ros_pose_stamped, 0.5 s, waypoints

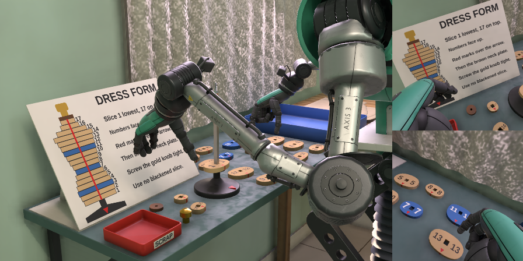R 477 -253 72, -11 31 -94, 99 5 -10, 45, tips 15 6 125, 15 88 126, 6 44 74, -10 40 66, -21 39 59. L 372 312 173, 1 -39 -92, -100 -1 0, 96, tips 15 12 123, 21 -106 124, 4 -106 125, -13 -107 122, -28 -104 102. Camera -295 1054 496, 60 -75 -27, -78 -62 -2
right_pose: {position: {x: 0.4775, y: -0.2527, z: 0.0723}, orientation: {x: -0.685, y: -0.709, z: -0.074, w: 0.150}}
right_gripper: {position: 0.0450}
right_thumb: {thumb_x: 0.0149, thumb_y: 0.0057, thumb_z: 0.1246}
right_index: {index_x: 0.0148, index_y: 0.0878, index_z: 0.1256}
right_middle: {middle_x: 0.0062, middle_y: 0.0437, middle_z: 0.0738}
right_ring: {ring_x: -0.0101, ring_y: 0.0399, ring_z: 0.0665}
right_little: {little_x: -0.0213, little_y: 0.0394, little_z: 0.0594}
left_pose: {position: {x: 0.3722, y: 0.3119, z: 0.1730}, orientation: {x: 0.696, y: -0.690, z: 0.141, w: 0.138}}
left_gripper: {position: 0.0960}
left_thumb: {thumb_x: 0.0151, thumb_y: 0.0120, thumb_z: 0.1231}
left_index: {index_x: 0.0211, index_y: -0.1057, index_z: 0.1242}
left_middle: {middle_x: 0.0040, middle_y: -0.1062, middle_z: 0.1253}
left_ring: {ring_x: -0.0125, ring_y: -0.1069, ring_z: 0.1215}
left_little: {little_x: -0.0281, little_y: -0.1044, little_z: 0.1022}

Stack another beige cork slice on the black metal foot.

right_pose: {position: {x: 0.4948, y: -0.3415, z: 0.0344}, orientation: {x: -0.685, y: -0.716, z: -0.090, w: 0.100}}
right_gripper: {position: 0.0452}
right_thumb: {thumb_x: 0.0148, thumb_y: 0.0058, thumb_z: 0.1246}
right_index: {index_x: 0.0149, index_y: 0.0880, index_z: 0.1256}
right_middle: {middle_x: 0.0062, middle_y: 0.0437, middle_z: 0.0739}
right_ring: {ring_x: -0.0102, ring_y: 0.0398, ring_z: 0.0665}
right_little: {little_x: -0.0210, little_y: 0.0394, little_z: 0.0594}
left_pose: {position: {x: 0.3722, y: 0.3120, z: 0.1730}, orientation: {x: 0.696, y: -0.690, z: 0.140, w: 0.138}}
